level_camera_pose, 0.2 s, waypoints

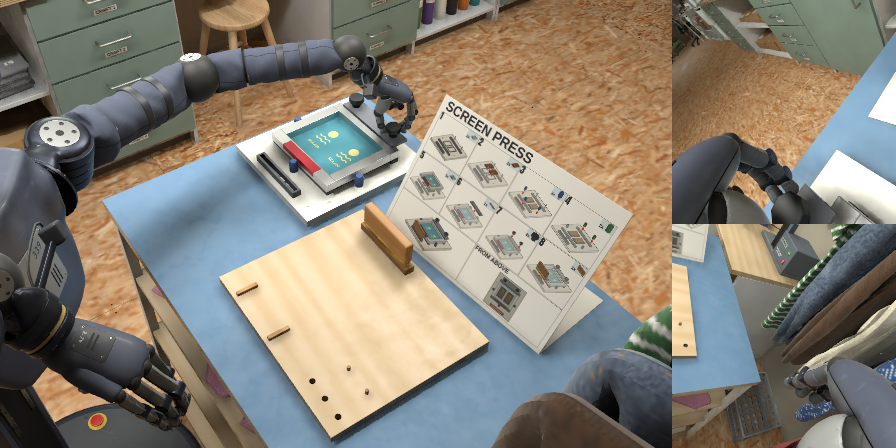R -236 734 425, 0 100 0, 99 0 -15, 96, tips 15 -12 123, 21 106 124, 4 106 125, -13 107 122, -28 104 102. L 132 985 1239, -1 100 0, -97 0 -24, 29, tips 16 -25 125, 24 -68 126, 7 -69 125, -10 -40 63, -21 -39 57. Base. Camera 1933, 0 72 69, 100 0 0
R441684356500600500599500485096t500500500i500500500m500500500r500500500l500500500 L533746560499600500403500476029t500500500i500500500m500500500r500500500l500500500 B500500500

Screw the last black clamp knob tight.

L533746560499600500400499509013t501484496i498510497m499507497r500500497l501500498
